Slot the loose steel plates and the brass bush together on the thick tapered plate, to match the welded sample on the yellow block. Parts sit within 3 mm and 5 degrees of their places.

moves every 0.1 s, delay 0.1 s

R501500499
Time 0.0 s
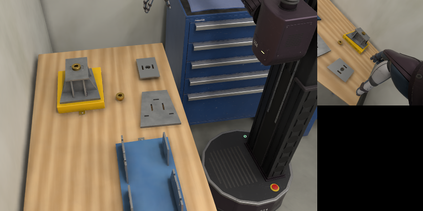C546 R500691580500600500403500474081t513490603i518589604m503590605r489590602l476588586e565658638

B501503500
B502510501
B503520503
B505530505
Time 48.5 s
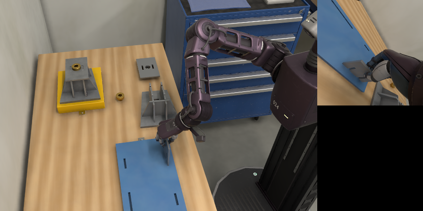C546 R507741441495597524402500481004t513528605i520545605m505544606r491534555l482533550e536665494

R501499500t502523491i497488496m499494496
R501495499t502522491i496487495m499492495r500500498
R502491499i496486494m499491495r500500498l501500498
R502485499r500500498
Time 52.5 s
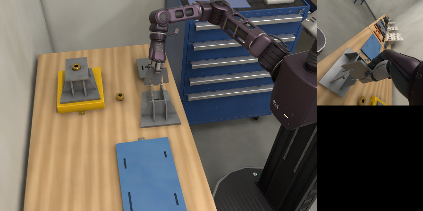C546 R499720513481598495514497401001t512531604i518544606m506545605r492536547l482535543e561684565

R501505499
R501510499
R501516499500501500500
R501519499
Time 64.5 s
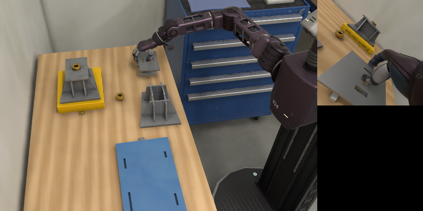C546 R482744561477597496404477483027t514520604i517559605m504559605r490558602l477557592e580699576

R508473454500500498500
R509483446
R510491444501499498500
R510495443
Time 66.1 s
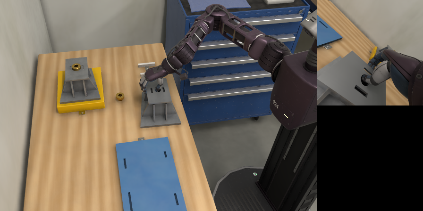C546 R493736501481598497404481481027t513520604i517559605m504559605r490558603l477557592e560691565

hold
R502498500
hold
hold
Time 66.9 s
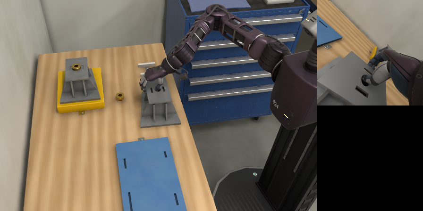C546 R493736501481598497404481481027t512520604i517559605m504559605r490559603l477557592e560691565

R502501499500503499500
R501502498
R501502499t500522493
R501502499
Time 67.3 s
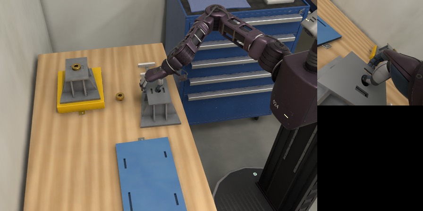C546 R493737501482598497403482484027t512520604i517559605m504559605r490559603l477557592e559691564

R502502499
hold
hold
hold
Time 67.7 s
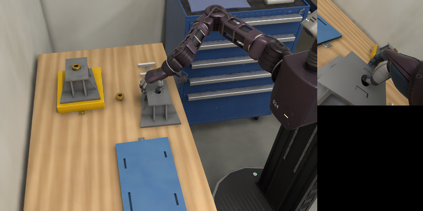C546 R493738501482598497403482484027t512520604i517559605m504559605r490559603l477557592e559691564

R501500499500501500500t500517495i500493498m500496499r500496499
Rt500506499i500497500m500499500r500499500
R501499499500500500500t500499500i500501500m500501500r500501500l500501500
Rt500497500i500503500m500503500r500503500l500504500
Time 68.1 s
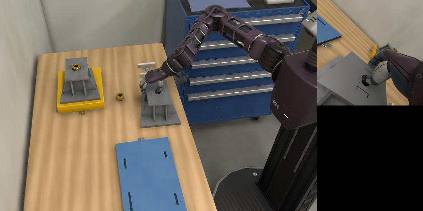C546 R493739501481598497403481484028t512519604i517559605m504559605r489559603l477557592e559691564

Rt500497500i500503500m500503500r500504500
R501498500t500499500i500501500m500501500r500501500l500501500
R500487501t500497500i500502500m500502500r500503500l500503500
R496478503500500499500l500506500
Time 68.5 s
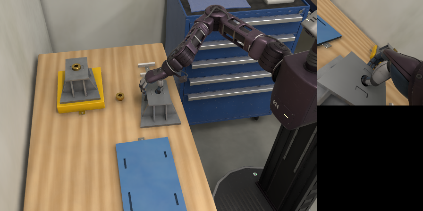C546 R493738501482598497403481484033t512516605i517562605m504562605r489562603l477560592e559691564

R480482509501500497500l500506500
R463495515501501494500t500495500i500505500m500506500r500506500l500508500
R453507519501501493500t500495500i500506500m500506500l500507500
R451515520501501493500
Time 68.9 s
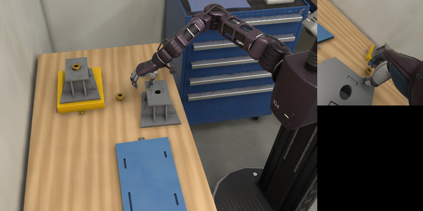C546 R483733506488599498402487485042t512512605i517566605m504566605r489567603l476569592e557689562

R454520519501501494500r500502499e476498476
R458525517501502495500e475501473
R469528513501502496500
R481529509501501497500
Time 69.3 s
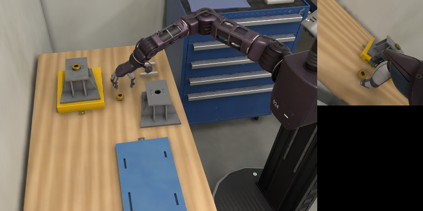C546 R464742514497600499401497486048t512509605i517569605m504569605r489570602l476572592e547688552

R492519504501500498500
R498507501
hold
hold
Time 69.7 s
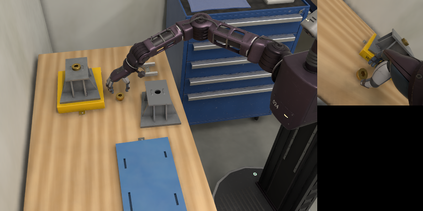C546 R460749515500600500401500486048t512509605i517569605m504569605r489570602l476572592e543691547

R501507500
R501514500t500506500i500495500m500495500r500495500l500495500
R501515500
R502512499i501495500m500495500r500495500
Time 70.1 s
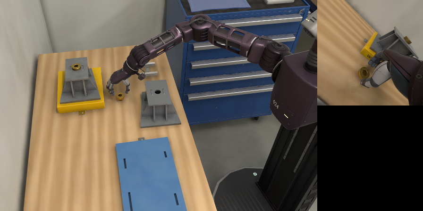C546 R460752515500600500401500486042t512512605i517567605m504567605r489568602l477569592e543692547

R502509499t500504500i501495500m500495500r500495500l500496500
R501506499t500504500i500496500m500495500r500495500l500496500
R501502499t500504500i500496500m500495500r500495500l500496500
R501500499t500499500i500496500m500495500r500495500l500496500
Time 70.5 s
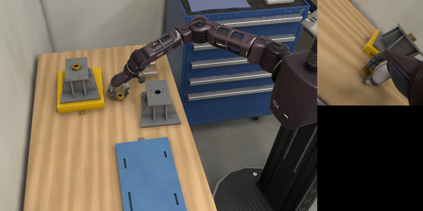C546 R460756515500600500401500486032t512516605i518561605m504560605r489561602l476563592e542694546

Rt501501500i500501500m500499500r500494500l501494500
Rt501509498i500497499m500499499
Rt502519496i499494499m500498499
Rt502522494i499490498m500495498
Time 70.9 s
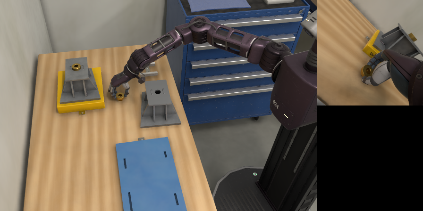C546 R460756515500600500401500486029t513519604i518560605m503560605r489555602l477558592e542694546

Rt501519495i499489497m500494498
Rt501518495i500486497m500492498r500499500l500498500
R501496499
R501492499t501519495
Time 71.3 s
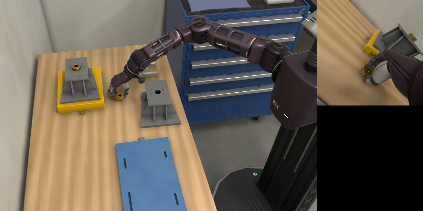C546 R460756515500600500401500486027t513520604i518560605m503559605r489555602l477556592e542694546

R501487499
R502485500
R502489500
hold
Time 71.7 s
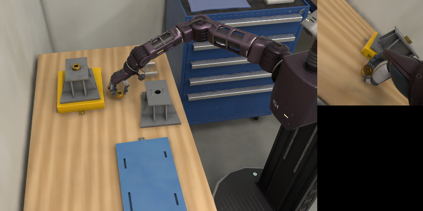C546 R461751515500600500401500486027t513520604i518560605m503559605r489554602l477556592e543693547

hold
hold
R502489499500500501500
R503479498500500503500
R507468497499500504500e510487511
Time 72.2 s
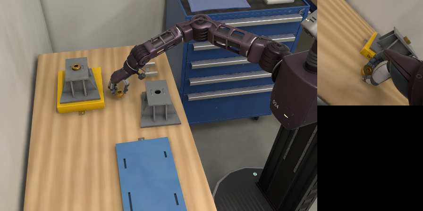C546 R460749515499600500401499486027t513520604i518560605m503559605r489554602l477556592e544691549

R513464496499500505500e513487515
R523462493498500506500e520490522
R533466489498500507500e525494526
R542475486498500507500
